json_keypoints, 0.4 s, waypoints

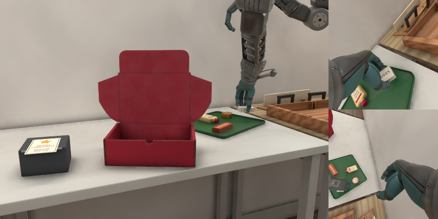R 358 -61 1211, -24 -9 -97, 91 33 -26, 40, tips 15 19 124, 21 74 125, 4 75 125, -12 75 122. L 245 58 868, 1 0 -100, -67 74 -1, 35, tips 16 -20 124, 21 -70 126, 4 -70 126, -13 -69 122. Base. Camera -302 1226 1145, 64 -74 -22, -76 -66 -1
{"right": {"points": [387.4, -50.1, 1327.3, 331.2, -70.6, 1219.1, 385.7, -50.6, 1203.6], "thumb": [15.3, 19.4, 123.9], "index": [21.0, 74.3, 124.9], "middle": [4.1, 74.6, 124.9], "ring": [-12.5, 75.2, 121.8]}, "left": {"points": [244.0, 57.7, 987.7, 226.8, 78.2, 867.5, 263.5, 37.3, 867.9], "thumb": [15.6, -20.1, 124.3], "index": [21.0, -70.5, 125.6], "middle": [3.9, -69.6, 125.7], "ring": [-12.6, -68.6, 121.7]}, "base": [0.0, 0.0, 0.000]}

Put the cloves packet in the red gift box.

{"right": {"points": [387.4, -50.3, 1327.2, 331.0, -70.8, 1219.0, 385.7, -50.8, 1203.5], "thumb": [14.5, 18.4, 123.9], "index": [20.9, 74.5, 125.0], "middle": [4.0, 74.9, 124.9], "ring": [-12.5, 75.0, 121.8]}, "left": {"points": [242.1, 63.0, 1008.8, 229.7, 77.8, 888.7, 256.7, 48.3, 888.9], "thumb": [15.1, -33.6, 121.5], "index": [20.8, -63.1, 124.2], "middle": [4.0, -65.3, 124.5], "ring": [-12.2, -66.2, 121.8]}, "base": [0.0, 0.1, 0.000]}
